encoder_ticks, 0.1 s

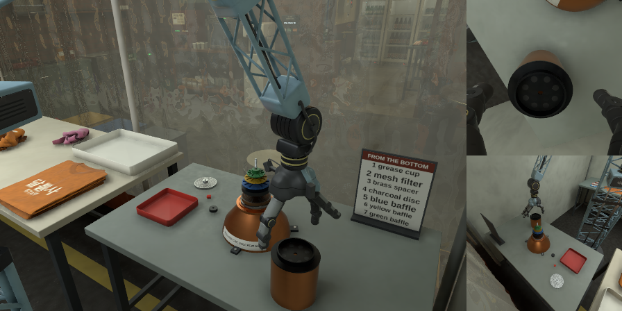R joints 89 65 23 93 -44 31 7, 270 -663 185, 0 0 -100, 69 -72 0, 139, tips 0 -83 177, 30 124 157, 0 80 178, -30 123 159. Torso joints 787. Camera -402 -689 693, 88 22 -42, 22 -97 -3
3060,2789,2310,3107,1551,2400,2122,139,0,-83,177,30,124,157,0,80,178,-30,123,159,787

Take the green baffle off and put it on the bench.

3016,2761,2306,3134,1565,2397,2161,124,0,-75,176,30,124,157,0,70,177,-30,124,157,787
